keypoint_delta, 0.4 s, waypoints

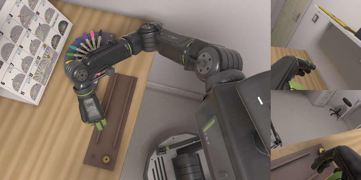R -142 947 272, 1 100 1, 33 0 -94, 51, tips 15 11 125, 23 77 125, 6 77 125, -10 40 66, -22 39 60. L -167 624 -103, -80 35 48, 50 -3 86, 96, tips 15 12 123, 21 -106 124, 4 -106 125, -13 -107 122, -28 -104 102. Base. Camera 1035, -1 93 37, 100 1 0

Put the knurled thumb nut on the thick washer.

R518513367494500488506500514t500506500i500497499m500497500r501500500l500500500 L500500499 B500500500
